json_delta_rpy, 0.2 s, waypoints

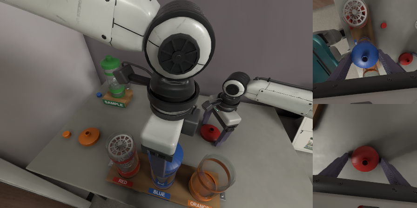R 482 -217 16, 0 0 -100, 96 26 0, 104. L 292 -10 205, 0 0 -100, 95 -30 0, 82. Base. Head 3 45. Camera 151 4 514, 70 4 -71, 5 -100 0

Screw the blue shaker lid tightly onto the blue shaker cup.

{"right": {"position": {"x": 0.1, "y": 0.1, "z": -0.3}, "grip": 0.55}, "left": {"position": {"x": 0.1, "y": 0.0, "z": -3.1}, "grip": 0.55}, "base": {"forward": -0.1, "left": 0.0, "turn_left": 0.0}}
